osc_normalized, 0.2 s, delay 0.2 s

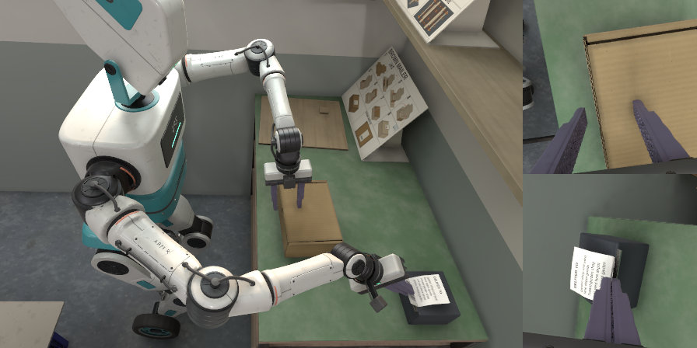R 776 -276 96, 77 7 -63, -63 -5 -77, 0. L 467 -26 83, 11 -4 -99, 99 13 10, 63. Base. Camera 372 -629 897, 1 66 -75, 100 6 6

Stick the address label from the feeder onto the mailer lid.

[-0.057, 0.000, 0.126, 0.000, 0.000, 0.000, 1.00, 0.013, 0.013, 0.118, -0.007, -0.002, 0.043, 0.10, 0.000, 0.000, 0.000]
